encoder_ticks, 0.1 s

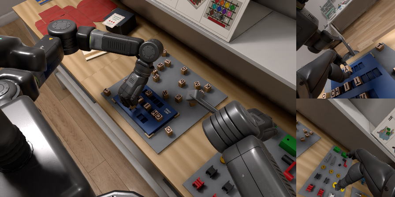R joints 131 59 -111 128 -103 74 -109, 434 -211 1032, 0 0 -100, 100 0 0, 96, tips 15 -12 123, 21 106 124, 4 106 125, -13 107 122, -28 104 102. L joints 82 41 -88 96 113 -106 -120, 364 194 850, -3 0 -100, 100 2 -3, 8, tips 15 -31 124, 15 -64 125, 6 -45 62, -10 -42 56, -22 -42 51. Torso joints 250. Base. Camera 115 -338 1612, 32 52 -79, 77 -63 -11
3543,2714,784,3504,872,2885,812,96,15,-12,123,21,106,124,4,106,125,-13,107,122,-28,104,102,2985,2510,1045,3144,3335,847,684,8,15,-31,124,15,-64,125,6,-45,62,-10,-42,56,-22,-42,51,250,0,0,2048

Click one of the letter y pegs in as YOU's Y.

3543,2714,784,3504,872,2885,812,96,15,-12,123,21,106,124,4,106,125,-13,107,122,-28,104,102,2968,2504,1040,3119,3334,847,672,0,16,-39,122,16,-56,123,6,-45,63,-10,-42,56,-22,-42,51,250,0,0,2048
